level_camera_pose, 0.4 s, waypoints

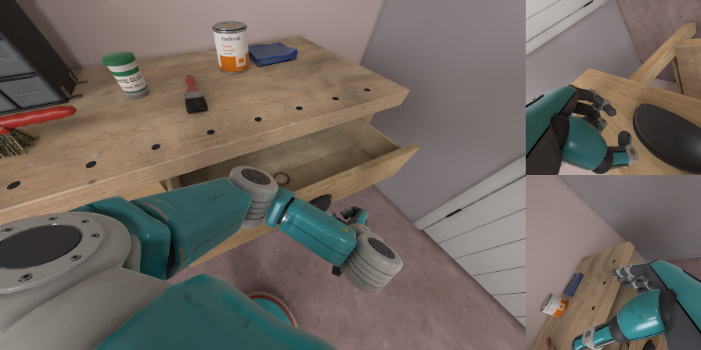R 289 45 91, -65 -7 75, 70 31 64, 63, tips 10 -8 81, 14 69 82, 3 70 83, -8 70 80, -19 69 68. L 171 376 185, -36 47 80, -92 -31 -23, 11, tips 11 -16 72, 11 -45 73, 4 -29 49, -6 -26 44, -14 -26 39. Camera 1247, 0 78 62, 100 0 0
R572511273435493575570531564063t500500500i500500500m500500500r500500500l500500500 L543594296464547580408469477011t500500500i500500500m500500500r500500500l500500500

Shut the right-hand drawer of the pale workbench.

R572511273434493575570531564063 L538603296469529590408467479011t500501500r500500499
